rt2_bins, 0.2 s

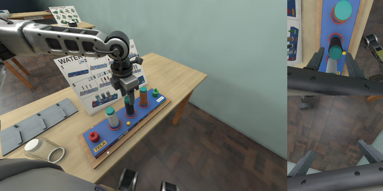R 330 -431 229, 1 0 -100, 100 9 1, 110. L 379 160 155, 1 0 -100, -59 -81 0, 53. Base. Head 15 46. Camera 118 21 464, 67 18 -72, 26 -97 0

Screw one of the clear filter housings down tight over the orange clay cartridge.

0 128 128 128 128 128 128 0 118 150 139 128 128 139 132 128 128 128 128 128
